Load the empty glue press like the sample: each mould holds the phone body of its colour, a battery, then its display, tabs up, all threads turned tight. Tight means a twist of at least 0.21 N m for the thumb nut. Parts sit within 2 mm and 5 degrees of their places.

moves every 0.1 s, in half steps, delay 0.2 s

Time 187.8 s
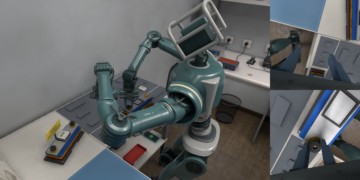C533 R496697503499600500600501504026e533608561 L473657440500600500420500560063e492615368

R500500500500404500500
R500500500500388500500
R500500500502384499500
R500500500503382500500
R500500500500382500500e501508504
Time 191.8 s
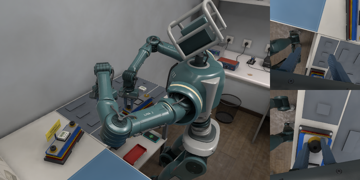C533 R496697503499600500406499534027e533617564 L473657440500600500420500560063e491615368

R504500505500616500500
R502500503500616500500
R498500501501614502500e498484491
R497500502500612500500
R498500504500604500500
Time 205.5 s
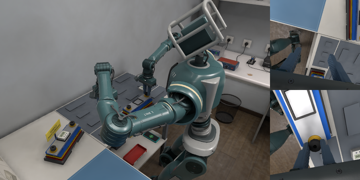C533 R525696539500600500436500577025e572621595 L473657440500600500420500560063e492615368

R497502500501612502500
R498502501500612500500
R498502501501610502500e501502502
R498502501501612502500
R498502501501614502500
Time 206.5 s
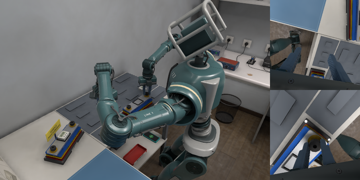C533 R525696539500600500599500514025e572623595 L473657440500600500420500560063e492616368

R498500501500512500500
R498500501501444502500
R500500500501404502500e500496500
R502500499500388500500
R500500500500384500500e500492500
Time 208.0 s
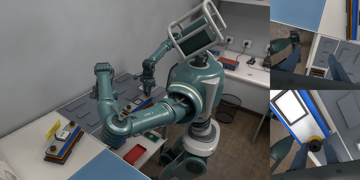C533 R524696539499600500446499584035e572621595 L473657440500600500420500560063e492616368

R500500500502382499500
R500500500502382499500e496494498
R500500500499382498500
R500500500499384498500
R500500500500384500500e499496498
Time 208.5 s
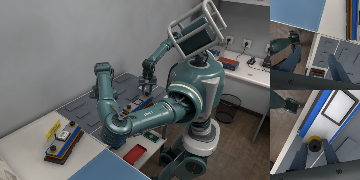C533 R524696539499600500403499477035e571620595 L473657440500600500420500560063e492615368

R500500500500382500500
R500500500500382500500
R500500500500384500500e499496498
R500500500500386500500
R500500500500394500500
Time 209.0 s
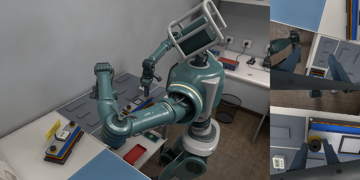C533 R524696539499600500477500403035e571620595 L473657440500600500420500560063e492615368

R500500500502418499483
R500500500500486500500e495494496
R500500500500554500500
R500500500500594500500
R500500500500612500500
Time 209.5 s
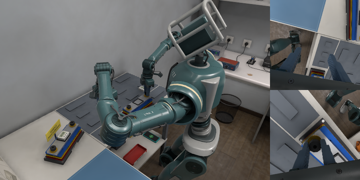C533 R524696539499600500532500405026e571619595 L473657440500600500420500560063e492615368

R500500500500618500492e499500498
R500500500500620500500
R500500500500618500500
R500500500501618502500
R500500500501616502500e500500500
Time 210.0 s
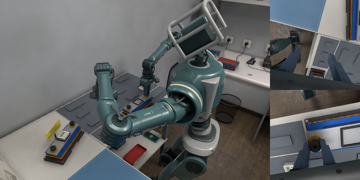C533 R524696539500600500432500426025e571619595 L473657440500600500420500560063e492615368

R500500500500618500500
R500500500500618500500
R500500500500618500500e500500500
R500500500500618500500
R500500500500618500500
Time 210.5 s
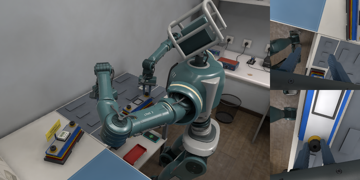C533 R525696539499600500404499528025e571621595 L473657440500600500420500560063e492615368

R500500500500618500500e500502500
R498500501501616502500
R498500501501618502500
R498500501500618500500e500502500
R498500501501616502500
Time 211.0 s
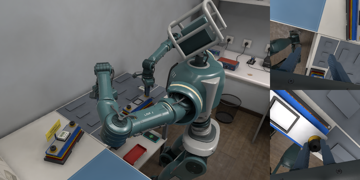C533 R525696539500600500484500599025e572622595 L473657440500600500420500560063e492615368

R498500501501618502500
R498500501500618500500e500500500
R498500501500618500500
R498500501501618502500
R498500501501614502500e501500502
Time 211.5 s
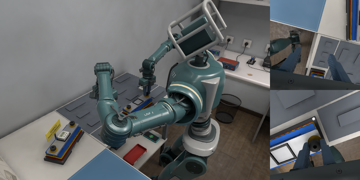C533 R525696539500600500582500557025e572623595 L473657440500600500420500560063e492615368

R498500501500604500500
R498500501500588500500
R498500501501554502500
hold
hold
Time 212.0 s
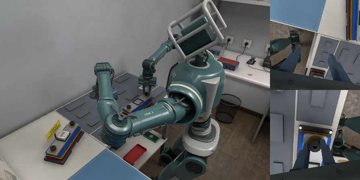C533 R524696539499600500595501468025e572624596 L473657440500600500420500560063e492615368

hold
R498500501500462500510
R498500501500422500500
R500500500500398500500e500494500
R502500499501388502500
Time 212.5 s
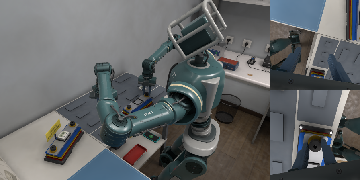C533 R524696539500600500599500483033e572624596 L473657440500600500420500560063e492615368

R502500499501384502500e500492500
R500500500502384499500
R500500500502384499500
R500500500500384500500e499492498
R500500500500382500500
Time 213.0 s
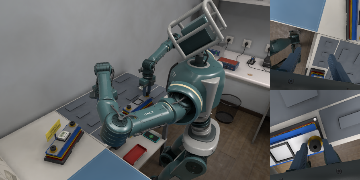C533 R524696539499600501562500578035e571622595 L473657440500600500420500560063e492615368

R500500500500382500500
R500500500499384498500
R500500500500382500500
R500500500500382500500e499490498
R500500500502382499500
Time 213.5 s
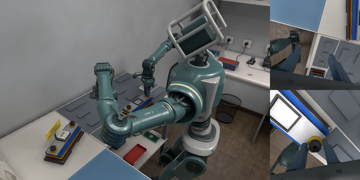C533 R524696539499600500456500590035e571622595 L473657440500600500420500560063e492615368

R500500500500382500500
R500500500500384500500
R501500502500382500500e498494497
R500500500502382499500
R500500500500382500500
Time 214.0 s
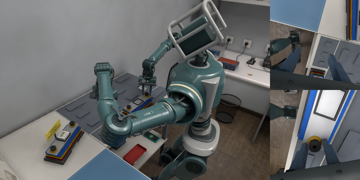C533 R524696539499600500401499512035e571621595 L473657440500600500420500560063e492615368

R500500500500380500500
R500500500500382500500e498494497
R500500500502384499500
R500498500502382499500
R500500500499386498500
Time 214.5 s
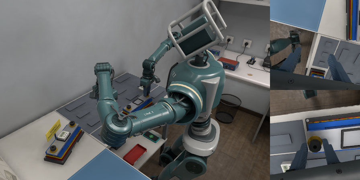C533 R524696539499600500457500410035e571620595 L473657440500600500420500560063e492615368

R500500500499396498500e499494498
R500500500500418500483
R500500500501484502500
R500500500500556500500
R500500500500596500500e496500498
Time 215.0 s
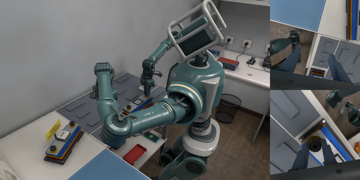C533 R524696539499600500543500410026e571619595 L473657440500600500420500560063e492616368

R500500500500612500500
R500500500500618500492
R500500500500618500500e500502500
R500500500500616500500
R500500500500618500500
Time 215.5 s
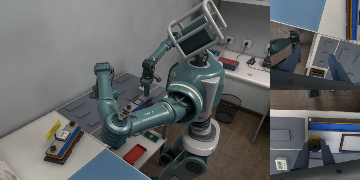C533 R524696539499600500451500413025e571620595 L473657440500600500420500560063e492615368

R500500500500618500500e500502500
R500500500500618500500
R500500500501618502500
R500500500501616502500e500500500
R500500500500620500500
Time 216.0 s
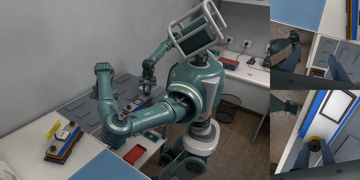C533 R525696539500600500400500506025e571620595 L473657440500600500420500560063e492615368

R500500500501620502500
R498500501501616502500e500502500
R498500501501618502500
R498500501501618502500
R498500501501618502500e501500502
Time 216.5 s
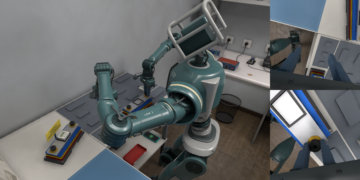C533 R525696539500600500462500592025e571621595 L473657440500600500420500560063e492615368

R498500501501618502500
R498500501501618502500
R498500501501618502500e500502500
R498500501501616502500
R498500501501616502500
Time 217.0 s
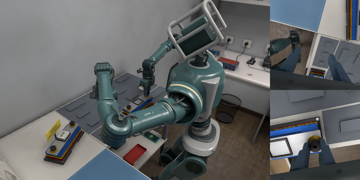C533 R525696539500600500567500574025e572623595 L473657440500600500420500560063e492615368

R498500501501616502500e501502502
R498500501501604502500
R498500501501582502510
R498500501500516500500
R500500500500446500500e500492500
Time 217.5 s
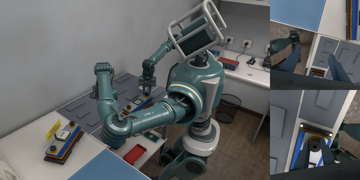C533 R525696539500600500598500480025e572624596 L473657440500600500420500560063e492615368

R502500499500406500500
R502500499500388500500
R500500500500382500500e500494500
R500500500500382500500
R500500500500384500500
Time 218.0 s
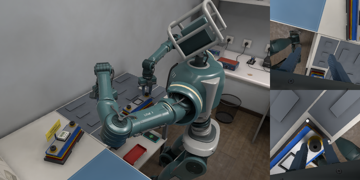C533 R524696539500600500590501544035e572623596 L473657440500600500420500560063e492616368

R500500500500384500500e496492498
R500500500500382500500
R500500500501382502500
R500502500500382500500
R500500500500384500500e498494497
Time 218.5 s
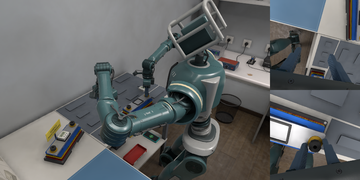C533 R524696539499600500499500600035e571622595 L473657440500600500420500560063e492615368

R500500500500384500500
R500500500500382500500
R500500500500382500500e499494498
R500500500500380500500
R500500500502382499500
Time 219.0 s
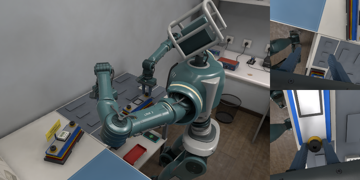C533 R524697539499600500410499544035e571621595 L473657440500600500420500560063e492615368

R501500502502384499500
R500500500500384500500e499492498
R500500500500382500500
R500498500500384500500
R500500500499382498500
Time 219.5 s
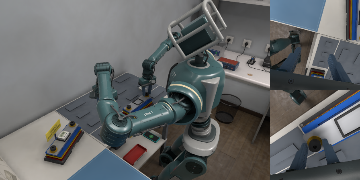C533 R524696539499600500422499438035e571620595 L473657440500600500420500560063e492615368

R500500500502382499500e496494498
R500500500502384499500
R500500500500394500500
R500500500500410500500
R500500500500450500500e499494498
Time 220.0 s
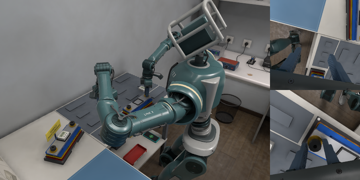C533 R524696539499600500521501402035e571619595 L473657440500600500420500560063e492615368

R500500500500484500500
hold
hold
R500500500500538500483
R500500500500576500500
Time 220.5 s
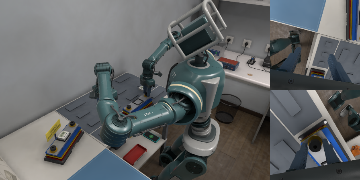C533 R524696539499600500550501414035e571619595 L473657440500600500420500560063e492615368

R500500500500598500500e501500502
R500500500500610500500
R500500500500618500500
R500500500500618500500e500502500
R500500500500618500500
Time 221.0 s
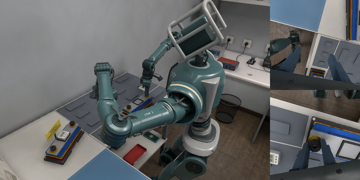C533 R524696539499600500472500404027e571619595 L473657440500600500420500560063e492615368

R500500500500618500500
R500500500500618500500e501502502
R500500500501618502500
R500500500501616502500
R500500500498618501500e503500500
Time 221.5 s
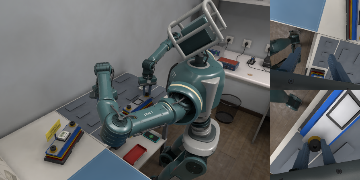C533 R525696539500600500401500484027e571620595 L473657440500600500420500560063e492615368

R500500500500618503500
R498500501501616502500
R498500501500618500500
R498500501500618500500e500500500
R498500501501618502500
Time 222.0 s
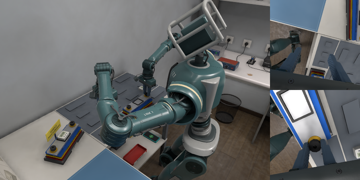C533 R525696539500600500442500582027e571621595 L473657440500600500420500560063e492615368

R498500501501618502500
R498500501500620500500e500502500
R498500501500618500500
R498500501501618502500
R498500501501618502500e500502500
